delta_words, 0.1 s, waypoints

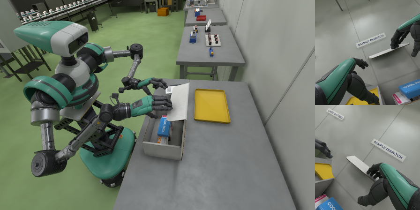R -18 442 443, 68 71 17, 69 -70 15, 74, tips 15 2 125, 21 91 125, 4 92 125, -13 90 122, -28 93 108. L -28 496 622, 73 50 -47, -55 84 4, 93, tips 15 7 124, 24 -100 125, 6 -101 125, -10 -40 66, -21 -39 60. Base. Camera 684, -5 68 73, 100 8 0

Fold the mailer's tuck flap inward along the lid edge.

R right 1 up 36 near 15 tipaway 0 open 1t500500500i500500501m500500500r500501500l500500500 L right 14 up 2 away 38 tipnear 2 ccw 5 tipleft 4 close 1t500500500i500500500m500500499r500501500l500500500 B500499500
